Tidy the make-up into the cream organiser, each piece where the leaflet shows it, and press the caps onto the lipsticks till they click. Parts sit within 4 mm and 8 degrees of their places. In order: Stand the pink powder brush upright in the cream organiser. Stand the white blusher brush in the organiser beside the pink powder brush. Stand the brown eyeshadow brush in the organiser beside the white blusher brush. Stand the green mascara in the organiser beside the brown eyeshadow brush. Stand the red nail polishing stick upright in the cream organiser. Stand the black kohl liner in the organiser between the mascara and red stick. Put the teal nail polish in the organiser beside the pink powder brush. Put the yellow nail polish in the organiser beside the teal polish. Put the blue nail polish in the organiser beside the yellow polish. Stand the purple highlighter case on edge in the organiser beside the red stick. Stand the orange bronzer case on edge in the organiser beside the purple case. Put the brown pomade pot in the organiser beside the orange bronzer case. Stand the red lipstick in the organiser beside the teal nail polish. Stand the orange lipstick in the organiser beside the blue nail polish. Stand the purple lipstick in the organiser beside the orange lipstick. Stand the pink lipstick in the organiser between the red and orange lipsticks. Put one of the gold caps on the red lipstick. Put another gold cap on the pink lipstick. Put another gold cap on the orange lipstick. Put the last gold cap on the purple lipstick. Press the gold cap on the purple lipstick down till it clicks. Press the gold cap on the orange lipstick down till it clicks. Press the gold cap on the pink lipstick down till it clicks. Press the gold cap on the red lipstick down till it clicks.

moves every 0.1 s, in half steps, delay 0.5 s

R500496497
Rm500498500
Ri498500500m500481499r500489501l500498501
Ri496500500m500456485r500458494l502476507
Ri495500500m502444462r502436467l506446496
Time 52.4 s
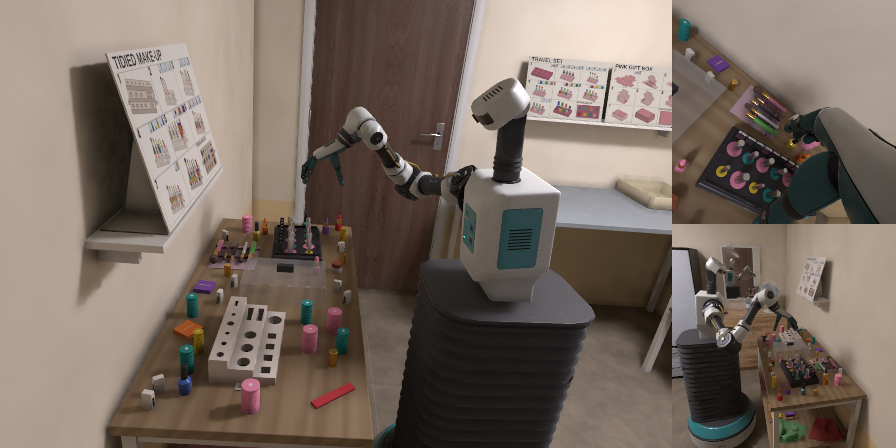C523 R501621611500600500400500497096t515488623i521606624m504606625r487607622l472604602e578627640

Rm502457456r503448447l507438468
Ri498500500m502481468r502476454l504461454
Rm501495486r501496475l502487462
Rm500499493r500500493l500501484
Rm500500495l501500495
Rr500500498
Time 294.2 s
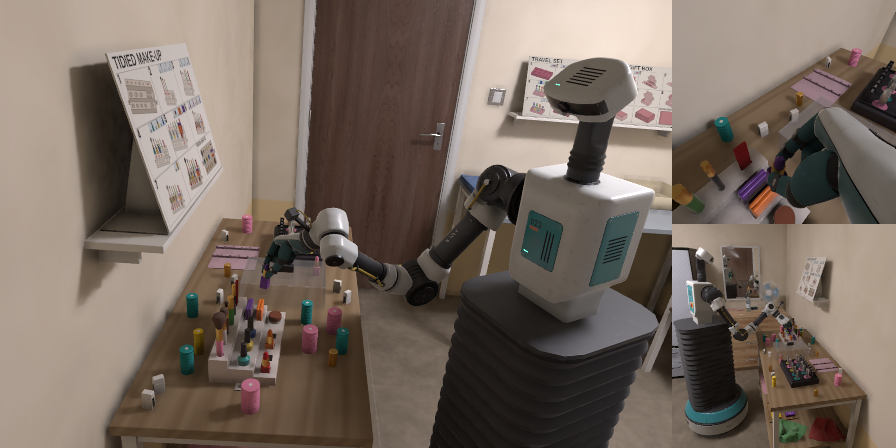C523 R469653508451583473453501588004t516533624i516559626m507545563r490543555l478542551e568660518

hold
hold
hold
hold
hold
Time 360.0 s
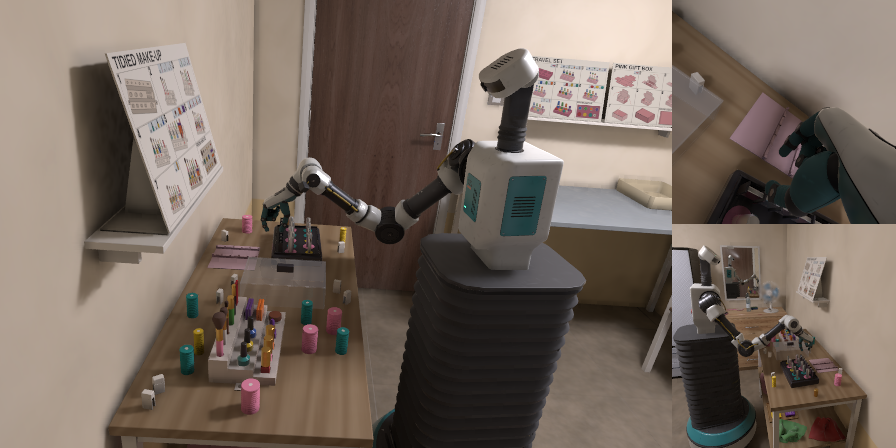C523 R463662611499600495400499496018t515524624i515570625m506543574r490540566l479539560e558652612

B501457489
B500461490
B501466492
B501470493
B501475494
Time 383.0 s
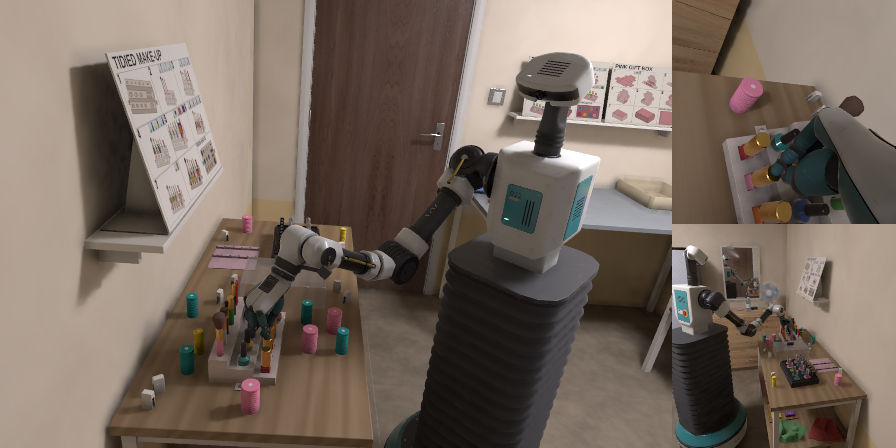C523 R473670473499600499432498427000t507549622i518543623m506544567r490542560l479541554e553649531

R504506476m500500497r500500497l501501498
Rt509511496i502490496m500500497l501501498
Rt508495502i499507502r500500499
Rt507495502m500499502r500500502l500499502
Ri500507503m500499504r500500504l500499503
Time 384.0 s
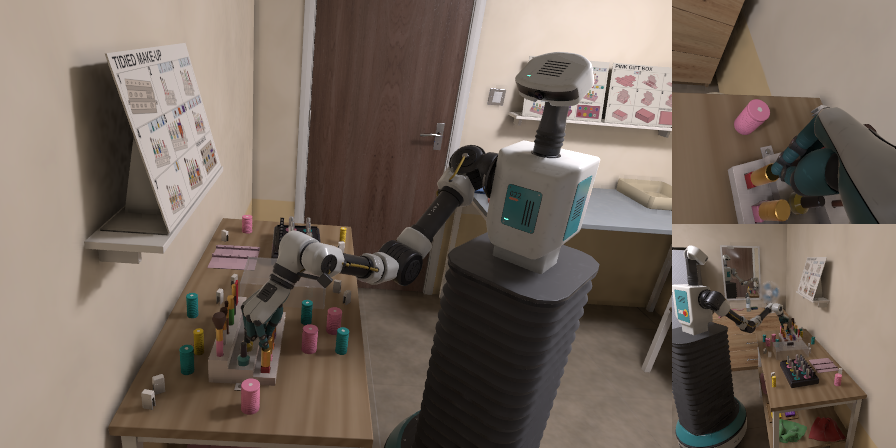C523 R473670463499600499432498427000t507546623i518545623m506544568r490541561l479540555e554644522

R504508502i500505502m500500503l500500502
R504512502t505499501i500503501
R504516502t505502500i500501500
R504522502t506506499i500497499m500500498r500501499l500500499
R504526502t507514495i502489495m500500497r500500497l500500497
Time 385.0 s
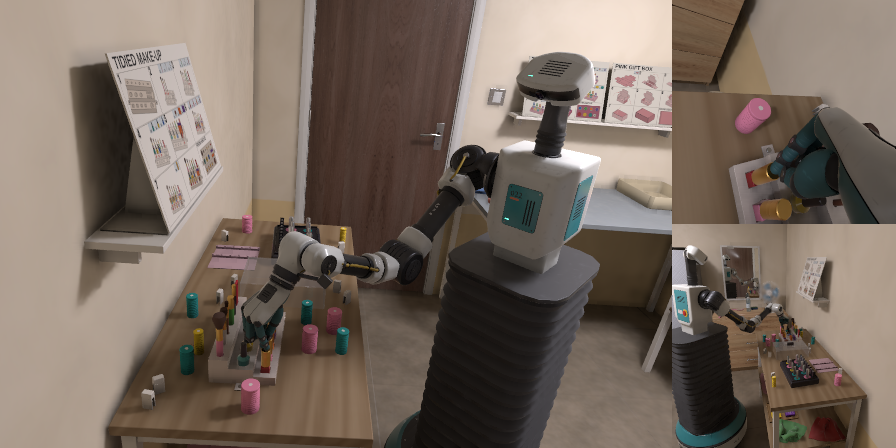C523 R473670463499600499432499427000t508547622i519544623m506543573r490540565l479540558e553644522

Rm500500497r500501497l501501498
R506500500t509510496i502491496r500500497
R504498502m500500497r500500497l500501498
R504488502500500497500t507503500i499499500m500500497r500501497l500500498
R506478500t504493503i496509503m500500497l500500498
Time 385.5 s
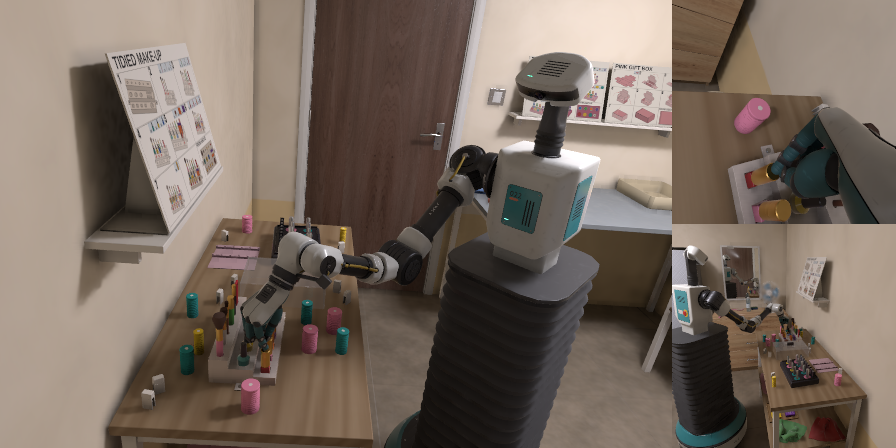C523 R473670463499600500431499427000t507547622i518545623m506543570r490541562l478540556e553644522

R504478499500500500500t503493503m500500501r500500502l500499501
R503486500i499506502m500499505r500499505l500499504
Rt505496501i500506502m500499507r500499506l500499505
Rt505496501m500500506r500499505l501499505
Ri500506502m500500504r500500504
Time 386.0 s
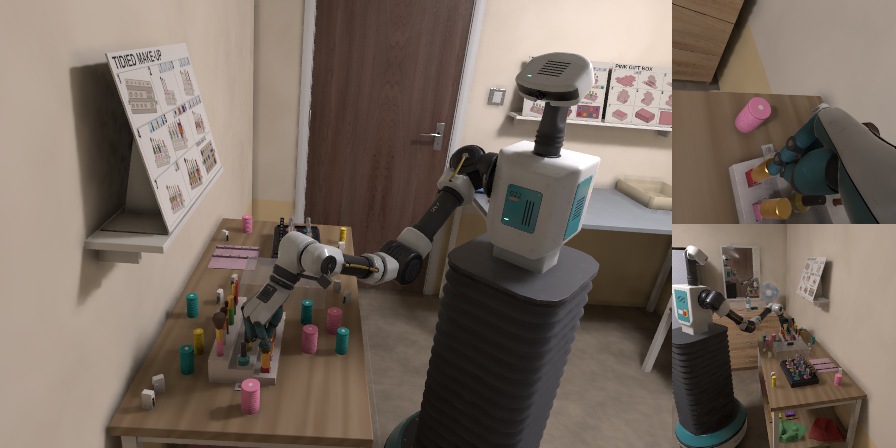C523 R473670463500600500432500427000t511550621i522543623m506544566r490541558l478541553e553644522

hold
Ri501506502l500500501
R510480499500498500500t503486503i500515504m500500501
R520460499500494500500t502463505i500537505
R546442498500486500500t502449502i501553502
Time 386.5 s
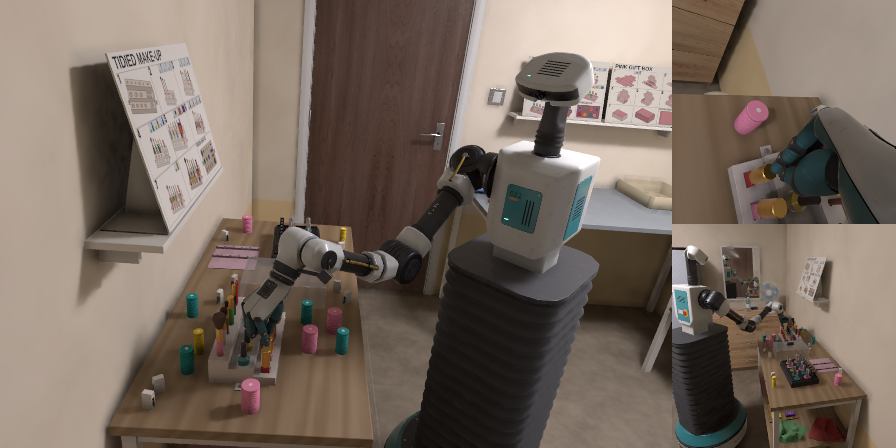C523 R474668463500600500432500427000t508547622i519546624m506543571r491541563l479539557e553644522

R572438499500478500500t503455498i499547497
R590438498500474500500t503471495i498530494
R592438498500474500500
R580446498502478499500i498506498
R564458499502480499500t501498500
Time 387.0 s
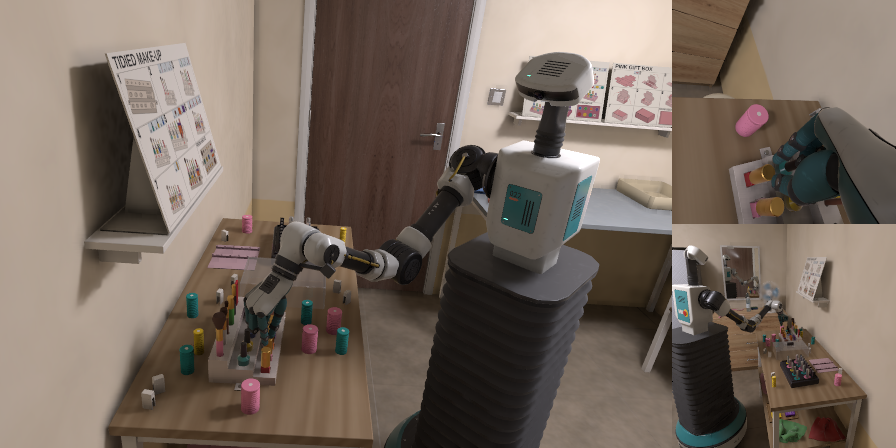C523 R476663463500600500433500425015t511525627i519567629m506543574r491541566l479539559e553643522

R538476499
Ri499501499
R506496500i499500500
Rt501501501i499500500
hold
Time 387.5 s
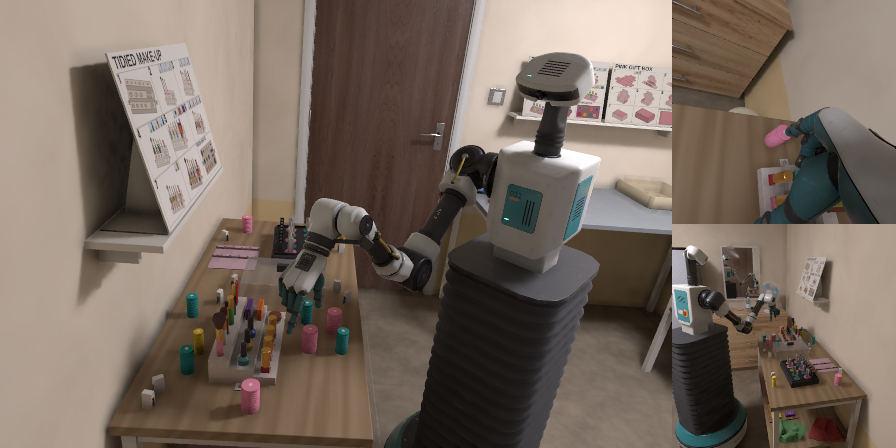C523 R497648463499600500451500413072t514487622i517604624m506543574r491541566l479539559e560647518

hold
hold
hold
hold
hold
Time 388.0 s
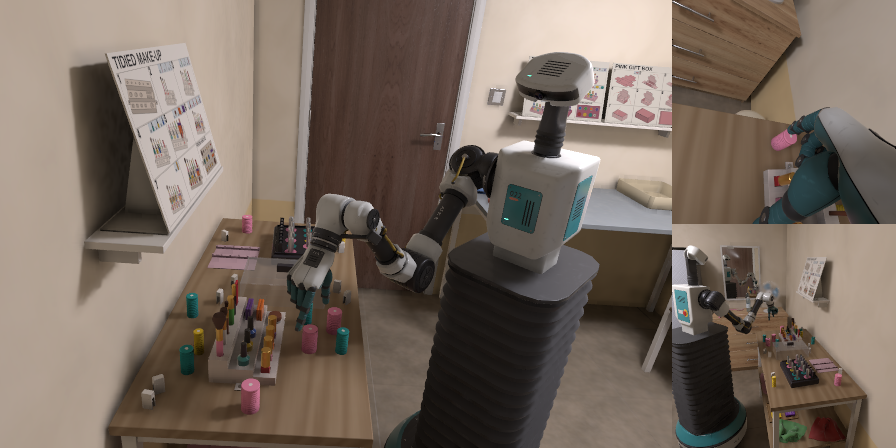C523 R498647463500600500452500412072t515488623i516606624m506543574r491541566l479539559e561647518

hold
hold
hold
hold
hold
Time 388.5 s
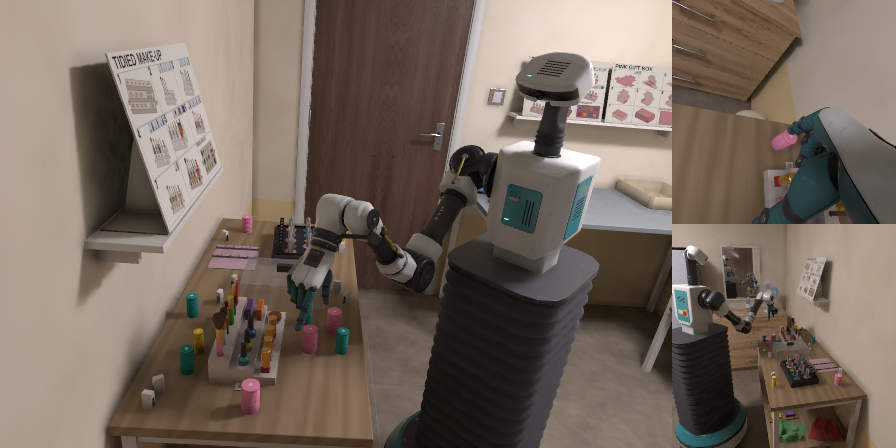C523 R499647463500600500452500412071t515488623i516606624m506543574r491541566l479539559e561647518

hold
hold
hold
hold
hold
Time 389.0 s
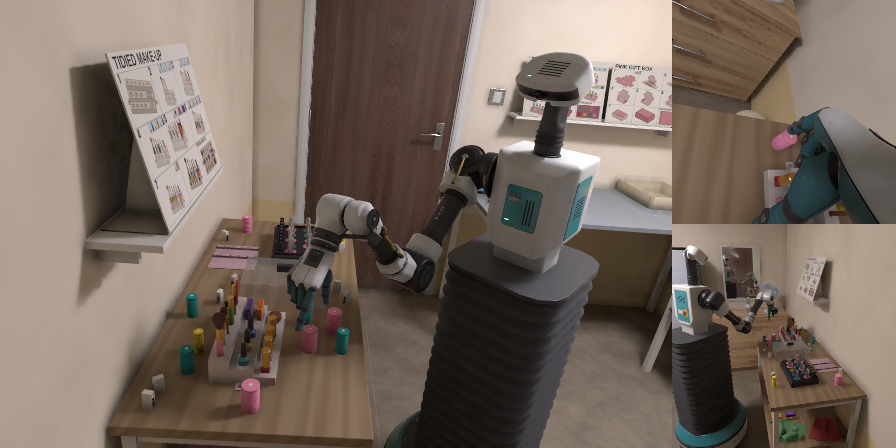C523 R498647463500600500452500412071t515488623i516606624m506543574r491541566l479539559e561647518

done
